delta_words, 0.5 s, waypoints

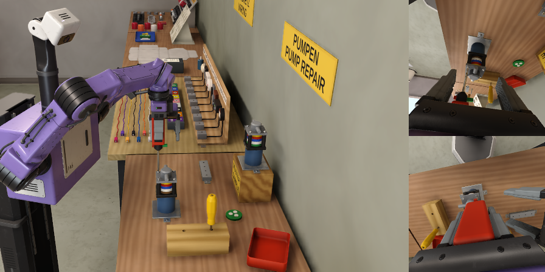R -131 645 1388, -1 100 -1, -12 1 99, 46. L -117 707 1478, 6 83 -55, 99 0 11, 80. Base. Camera 938, 1 43 90, 100 -4 0

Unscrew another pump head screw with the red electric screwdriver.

R left 1 down 8 away 1 tipaway 0 close 10 L right 0 tipaway 0 B500500500
